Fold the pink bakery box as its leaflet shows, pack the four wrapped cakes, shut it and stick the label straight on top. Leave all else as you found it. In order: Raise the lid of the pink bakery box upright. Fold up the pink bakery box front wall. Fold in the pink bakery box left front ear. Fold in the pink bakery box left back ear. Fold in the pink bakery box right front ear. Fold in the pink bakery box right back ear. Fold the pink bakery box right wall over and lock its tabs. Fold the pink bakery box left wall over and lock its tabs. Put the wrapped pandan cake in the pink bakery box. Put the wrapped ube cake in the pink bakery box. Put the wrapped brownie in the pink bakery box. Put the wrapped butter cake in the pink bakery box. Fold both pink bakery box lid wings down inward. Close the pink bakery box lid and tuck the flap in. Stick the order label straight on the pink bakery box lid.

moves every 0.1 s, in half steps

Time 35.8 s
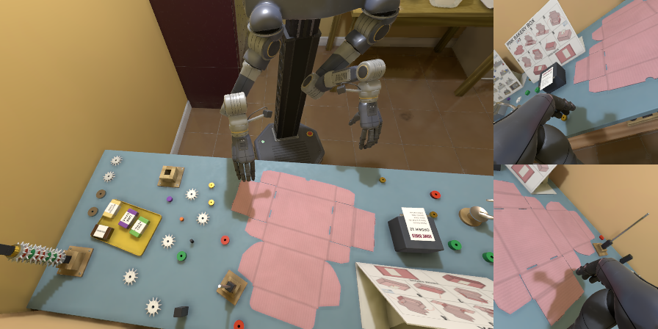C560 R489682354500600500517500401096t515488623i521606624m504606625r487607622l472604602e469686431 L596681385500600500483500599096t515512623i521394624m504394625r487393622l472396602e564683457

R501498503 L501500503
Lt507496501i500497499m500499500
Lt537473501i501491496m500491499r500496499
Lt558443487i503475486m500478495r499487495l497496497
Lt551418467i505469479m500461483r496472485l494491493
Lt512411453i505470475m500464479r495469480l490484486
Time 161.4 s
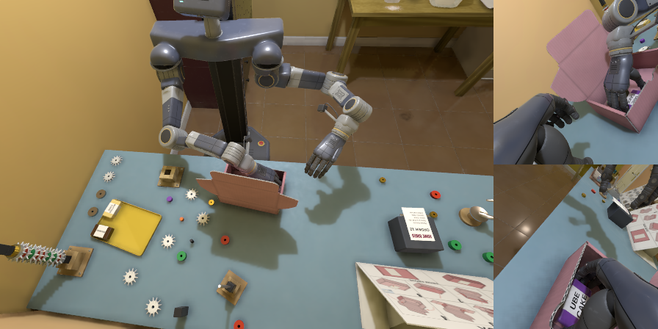C560 R505713350500600500597500477079t515499625i521594625m504594625r487594622l472595607e411680386 L549681350479595476563531571061t515492624i521415626m504415625r487415622l472412609e582673448

Rl501500500
Rl500501499
hold
R496498502
R496496502
hold
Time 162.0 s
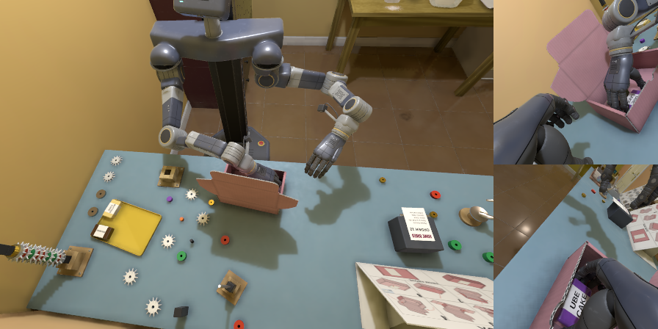C560 R504713350500600500597500477079t515499625i521594625m504594625r487594622l473592608e411680386 L549681350479595476563531571061t515492624i521415626m504415625r487415622l472412609e582673448

hold
hold
R498472503
R495444504
R486414510500502500500
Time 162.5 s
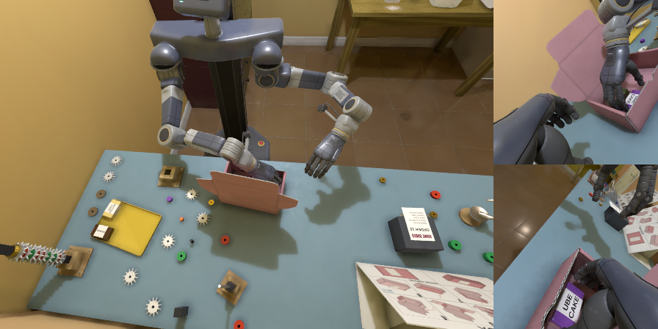C560 R504705350500600500597500477079t515499625i521594625m504594625r487594622l473592608e411678385 L549681350479595476563531571061t515492624i521415626m504415625r487415622l472412609e582673448

R472400517500506500500r500499500l499503499e483452486
R450420524500510500500t500505500i500497500m500498500e458470491
R428452529500514500500t500503500m500497500r500497500l499500500e439494498
R403472529500520500500i500499500m500499500e417508505
R385480529500526500500t500505500i500497500m500497500r500494500l500496501e405512513
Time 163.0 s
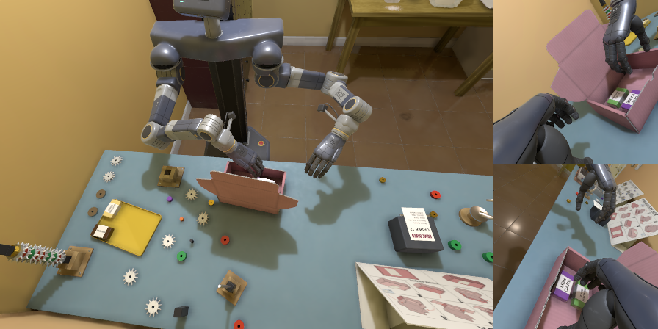C560 R485689357500600499593500463074t515503625i521592625m504592625r487591622l472592608e396672384 L549681350479595477563531571061t515492624i521415626m504415625r487415622l472412609e582673448

R371486527502530501500t499500500i500499500m500499500l500497501e397520525
R363490524503534499500t500504500i500497500m500498500r500495500l500497501e395522535
R358492518502536501500i500497500m500497500l500497501e395522545
R358494511502534501500t500504500i500495500m500495500r500497500l500497500e404522554
R366496499500534500500t500504500i500495500m500495500e416520557
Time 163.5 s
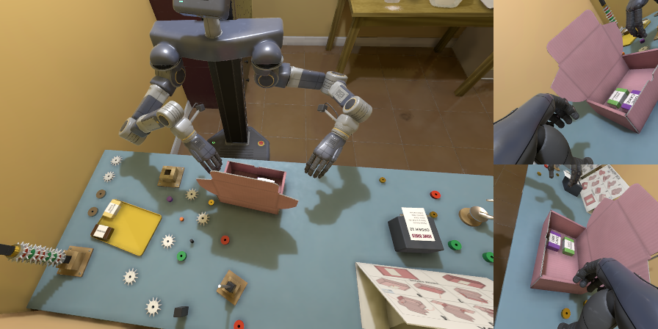C560 R447686361501600499577499436064t515507625i521586625m504587625r487585622l472586609e368678395 L548681350479595476563531571061t515492624i521415626m504415625r487415622l472412609e582673448

R374498488500534500500t500502500i500499500m500499500e428518558
R377500475500534500500t500507500i500497500m500499500e438518557
R378502466498536499500t500501500i500499500e448518556
R381502459497538498500t500505500i500496500m500497500e453516555
R384500454495538497500t500498500i501500500m500498500
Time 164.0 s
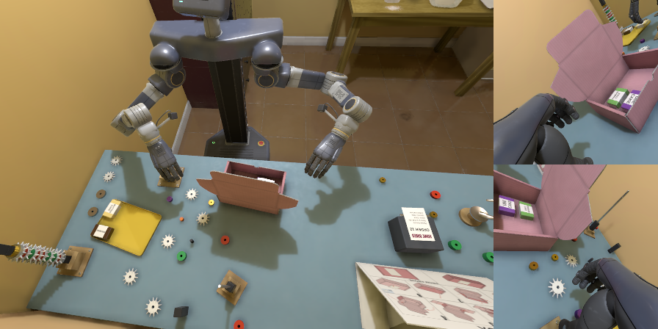C560 R414686352502600497550496413056t515512625i521583625m504584625r487584622l472586609e351684411 L548681350479595476563531571061t515492624i521415626m504415625r487415622l472412609e582673448

R385500449492536497500i500501500m500499500
R385502445492536497500
R389504440494536498500
R391504439494534501500e487494516
R395504437494532501500e488486507
